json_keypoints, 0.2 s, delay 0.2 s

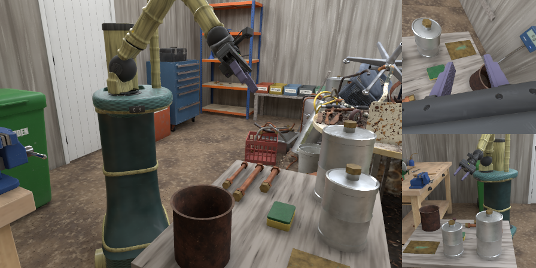R 606 319 396, 84 9 -53, 41 -75 52, 51. Camera 1297 -24 500, -91 27 -31, 29 96 0
{"arm": {"points": [505.2, 307.8, 459.9, 591.6, 345.4, 377.5, 620.7, 292.1, 414.4]}}

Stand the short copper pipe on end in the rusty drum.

{"arm": {"points": [536.8, 318.0, 418.0, 578.4, 362.2, 308.6, 634.3, 332.4, 340.9]}}
